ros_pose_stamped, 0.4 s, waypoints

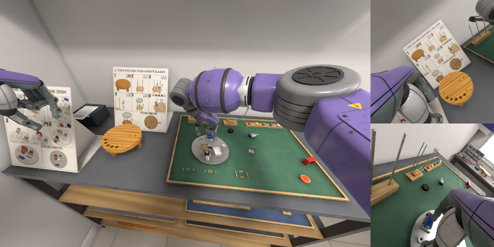R 577 -88 55, -1 4 -100, 8 -100 -4, 26, tips 15 18 124, 15 75 125, 7 43 74, -10 40 66. L 421 332 250, 1 0 -100, -99 15 -1, 16, tips 15 -25 124, 15 -69 126, 7 -44 74, -10 -40 66. Base. Head 0 39. Camera 186 0 426, 78 0 -63, 0 -100 0
right_pose: {position: {x: 0.5770, y: -0.0883, z: 0.0553}, orientation: {x: -0.999, y: -0.042, z: 0.002, w: 0.020}}
right_gripper: {position: 0.0264}
right_thumb: {thumb_x: 0.0150, thumb_y: 0.0180, thumb_z: 0.1243}
right_index: {index_x: 0.0145, index_y: 0.0754, index_z: 0.1253}
right_middle: {middle_x: 0.0066, middle_y: 0.0435, middle_z: 0.0741}
right_ring: {ring_x: -0.0098, ring_y: 0.0405, ring_z: 0.0662}
left_pose: {position: {x: 0.4212, y: 0.3321, z: 0.2501}, orientation: {x: -0.652, y: 0.758, z: -0.001, w: 0.003}}
left_gripper: {position: 0.0165}
left_thumb: {thumb_x: 0.0150, thumb_y: -0.0246, thumb_z: 0.1244}
left_index: {index_x: 0.0151, index_y: -0.0686, index_z: 0.1256}
left_middle: {middle_x: 0.0067, middle_y: -0.0436, middle_z: 0.0736}
left_ring: {ring_x: -0.0099, ring_y: -0.0401, ring_z: 0.0661}
base: {forward: 0.0000, left: 0.0000, turn_left: 0.000}
head: {pan: -0.001, tilt: 0.681}

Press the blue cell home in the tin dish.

right_pose: {position: {x: 0.5762, y: -0.0889, z: 0.0396}, orientation: {x: -0.999, y: -0.042, z: 0.003, w: 0.020}}
right_gripper: {position: 0.0267}
right_thumb: {thumb_x: 0.0152, thumb_y: 0.0180, thumb_z: 0.1243}
right_index: {index_x: 0.0155, index_y: 0.0754, index_z: 0.1252}
right_middle: {middle_x: 0.0066, middle_y: 0.0435, middle_z: 0.0743}
right_ring: {ring_x: -0.0097, ring_y: 0.0405, ring_z: 0.0663}
left_pose: {position: {x: 0.4213, y: 0.3321, z: 0.2500}, orientation: {x: -0.652, y: 0.758, z: -0.001, w: 0.003}}
left_thumb: {thumb_x: 0.0152, thumb_y: -0.0247, thumb_z: 0.1246}
left_index: {index_x: 0.0151, index_y: -0.0684, index_z: 0.1256}
left_middle: {middle_x: 0.0066, middle_y: -0.0436, middle_z: 0.0733}
left_ring: {ring_x: -0.0099, ring_y: -0.0401, ring_z: 0.0662}
base: {forward: 0.0000, left: -0.0001, turn_left: 0.000}
head: {pan: 0.001, tilt: 0.681}
